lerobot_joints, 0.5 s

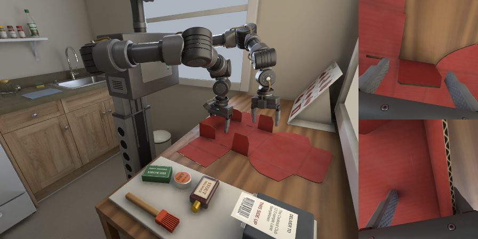R joints 96 -16 -115 87 -63 8 114, 420 90 16, -2 1 -100, -98 18 2, 70. L joints 100 21 -119 85 -60 5 55, 607 192 49, 14 -3 -99, 97 -18 14, 94. Torso joints 748. Base. Camera 733 -659 431, -54 73 -42, 81 58 -5
{"right_j1.pos": 95.9, "right_j2.pos": -16.3, "right_j3.pos": -114.6, "right_j4.pos": 86.8, "right_j5.pos": -63.3, "right_j6.pos": 8.4, "right_j7.pos": 114.1, "right_grip.pos": 64, "left_j1.pos": 99.7, "left_j2.pos": 20.5, "left_j3.pos": -119.1, "left_j4.pos": 85.4, "left_j5.pos": -60.4, "left_j6.pos": 4.6, "left_j7.pos": 55.3, "left_grip.pos": 85, "t1.pos": 748.4, "forward.pos": 0.0, "left.pos": 0.0, "turn_left.pos": 0.0}

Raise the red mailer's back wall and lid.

{"right_j1.pos": 94.8, "right_j2.pos": -16.2, "right_j3.pos": -115.2, "right_j4.pos": 85.2, "right_j5.pos": -62.6, "right_j6.pos": 9.6, "right_j7.pos": 112.4, "right_grip.pos": 64, "left_j1.pos": 100.7, "left_j2.pos": 22.6, "left_j3.pos": -118.3, "left_j4.pos": 90.4, "left_j5.pos": -61.5, "left_j6.pos": 3.2, "left_j7.pos": 57.5, "left_grip.pos": 85, "t1.pos": 747.7, "forward.pos": -0.1, "left.pos": 0.0, "turn_left.pos": 0.0}
